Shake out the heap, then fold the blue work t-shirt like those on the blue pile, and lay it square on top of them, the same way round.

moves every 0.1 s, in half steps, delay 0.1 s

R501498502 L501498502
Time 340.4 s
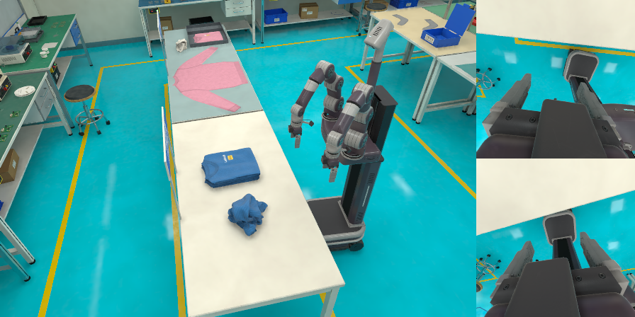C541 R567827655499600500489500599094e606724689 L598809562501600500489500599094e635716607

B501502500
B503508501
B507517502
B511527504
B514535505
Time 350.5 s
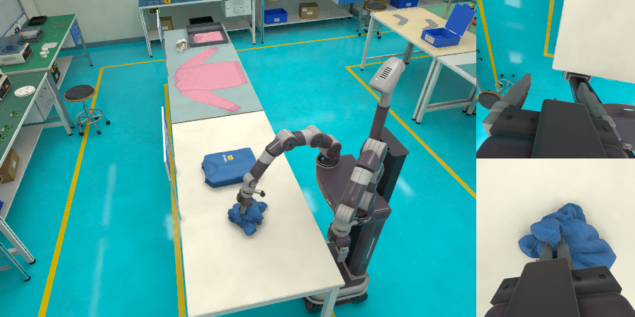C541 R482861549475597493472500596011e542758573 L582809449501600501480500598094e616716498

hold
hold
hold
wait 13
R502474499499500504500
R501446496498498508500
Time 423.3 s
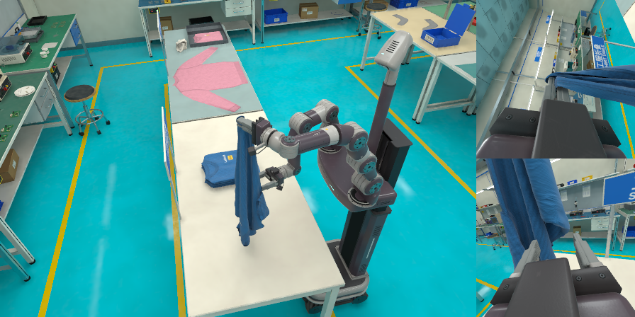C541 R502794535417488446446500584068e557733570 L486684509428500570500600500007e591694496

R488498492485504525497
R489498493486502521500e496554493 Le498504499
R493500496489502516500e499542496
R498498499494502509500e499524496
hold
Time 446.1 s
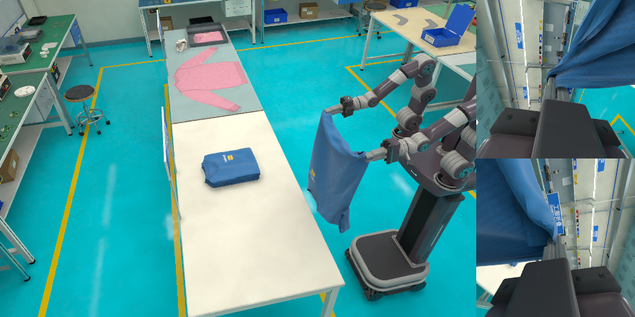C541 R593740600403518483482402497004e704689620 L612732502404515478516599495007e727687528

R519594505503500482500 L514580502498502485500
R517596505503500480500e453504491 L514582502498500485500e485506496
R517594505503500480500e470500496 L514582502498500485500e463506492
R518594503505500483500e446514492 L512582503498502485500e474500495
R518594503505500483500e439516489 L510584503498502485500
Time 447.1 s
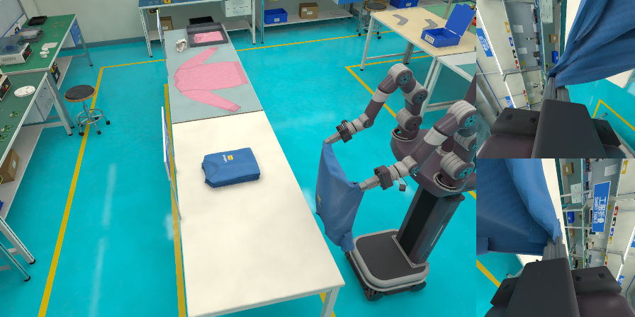C541 R598789602414548485452412492004e679698616 L616777503410539480542590488007e705694523

R490586497501500488500e427548486 L474592495491504489500e410548481
R492584498501500488500 L474592495491506487500e416554481
R492584498503500488500 L474588495493506488500e426556484
R490580497503500488500 L474586495493504488500
R484574498501500488500 L469582493492504490500
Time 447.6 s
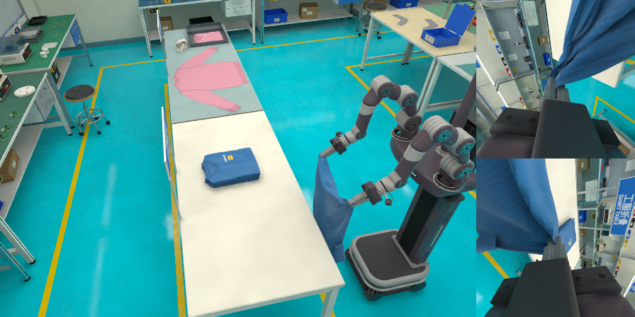C541 R595813601420558486443419489004e660711612 L608801501414548481551584480007e683707518

R478568496501500490500 L463578492492504492500
R474566495502500492500 L457576492491506494500
R469564493502500494500 L455574492493506496500
R465560492501500496500 L451570491493506496500
R462560494501500496500 L449570490493506496500
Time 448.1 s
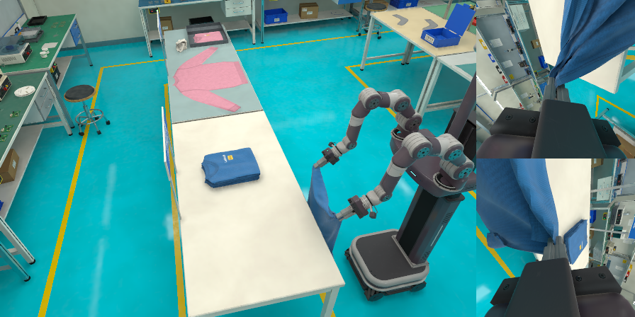C541 R587832599425564486437423488004e648726610 L597823499417552481555578471007e667725515

R460558493501500496500 L449570490493504496500
R460558493502500494500 L447568490491504495500
R461556491502500494500 L445568489491506495500
R459554491501500496500 L445566489493506496500
R455552492 L443564489490508497500
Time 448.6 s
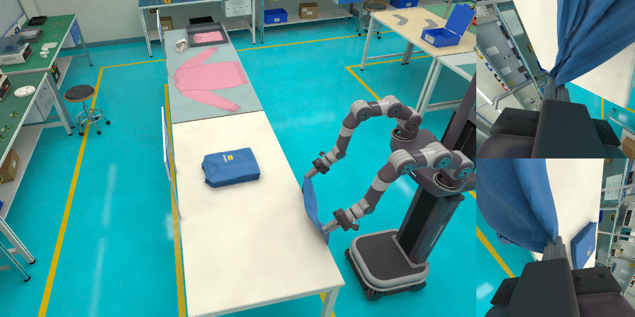C541 R576848597428568487433426487004e640742608 L582843496418554482557573463007e657745513

R451550491 L441560490486510496500
R449546490 L439558489484510498500
R449544490 L439556489484510498500
R457536492 L449544490486508498500
R467524493 L462530494490506499500
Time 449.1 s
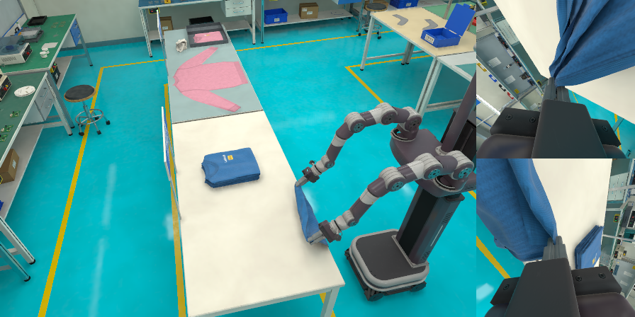C541 R562862594428568487433427487004e635759607 L566861493419555482556566450007e653769512

R483508495 L480512497
R496500499
L500492500
hold
R502498501498500499500
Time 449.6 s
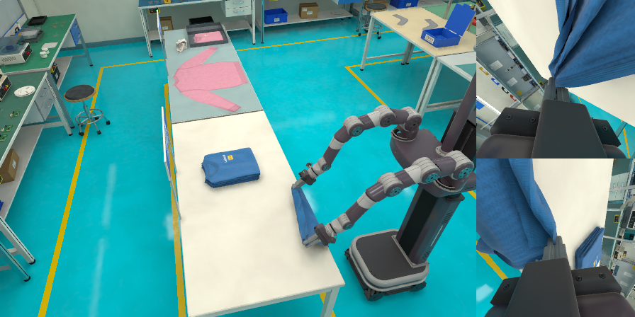C541 R559865594428568487433427487004e634765607 L562864492418555482555564446007e653778512

hold
L500496500
L500496500
hold
hold
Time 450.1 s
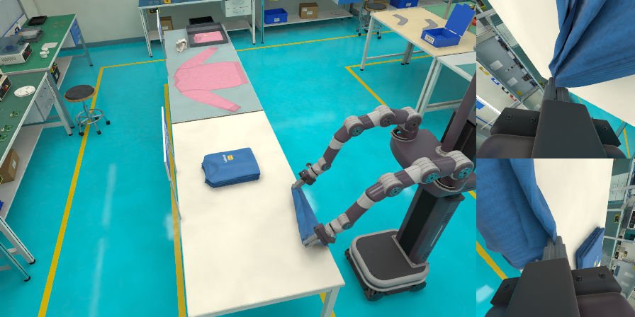C541 R559865593428568487433427488004e634765607 L562864492418555482555564446007e653778512

hold
hold
hold
hold
hold
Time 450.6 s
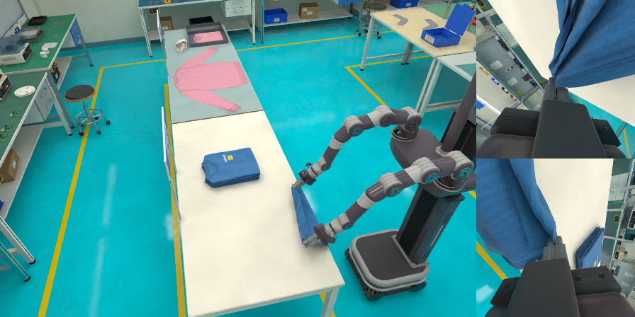C541 R559865593428568487433427488004e634765607 L562864492418555482555564446007e653778512

hold
hold
hold
hold
hold
